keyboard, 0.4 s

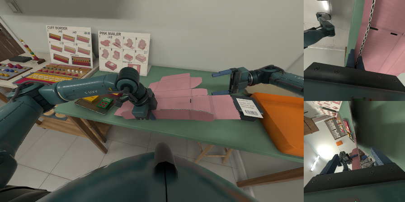R 311 312 413, -94 33 9, 31 94 -16, 97. L 5 368 264, 35 93 7, 21 -15 97, 3. Base. Head 5 46. Camera 462, 0 72 70, 100 0 0

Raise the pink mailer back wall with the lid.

R> a56 f21 w14 k3 q8 j1 x38 L> r2 s1 x2
